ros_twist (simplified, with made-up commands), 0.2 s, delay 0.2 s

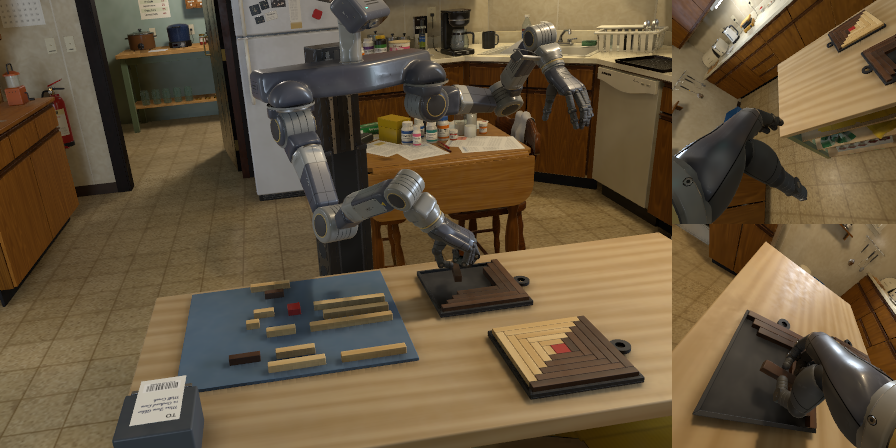R 584 -37 55, -6 2 -100, 48 88 -1, 4, tips 18 32 107, 18 59 108, 7 43 67, -10 41 60, -21 41 54. L 393 433 284, 0 0 -100, -100 0 0, 96, tips 15 12 123, 21 -106 124, 4 -106 125, -13 -107 122, -28 -104 102. Base. Camera 1614 -761 696, -85 36 -38, 42 90 -8

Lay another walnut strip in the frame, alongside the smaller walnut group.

right_twist: {linear: {x: 0.008, y: 0.064, z: -0.015}, angular: {x: -0.03, y: -0.01, z: 0.23}}
right_gripper: {position: 0.000}
right_thumb: {thumb_x: 0.000, thumb_y: 0.000, thumb_z: 0.000}
right_index: {index_x: 0.000, index_y: 0.000, index_z: 0.000}
right_middle: {middle_x: 0.000, middle_y: 0.000, middle_z: 0.000}
right_ring: {ring_x: 0.000, ring_y: 0.000, ring_z: 0.000}
right_little: {little_x: 0.000, little_y: 0.000, little_z: 0.000}
left_twist: {linear: {x: 0.000, y: 0.000, z: 0.000}, angular: {x: 0.00, y: 0.00, z: 0.00}}
left_gripper: {position: 0.096}
left_thumb: {thumb_x: 0.000, thumb_y: 0.000, thumb_z: 0.000}
left_index: {index_x: 0.000, index_y: 0.000, index_z: 0.000}
left_middle: {middle_x: 0.000, middle_y: 0.000, middle_z: 0.000}
left_ring: {ring_x: 0.000, ring_y: 0.000, ring_z: 0.000}
left_little: {little_x: 0.000, little_y: 0.000, little_z: 0.000}
cmd_vel: {linear: {x: 0.000, y: 0.000}, angular: {z: 0.00}}
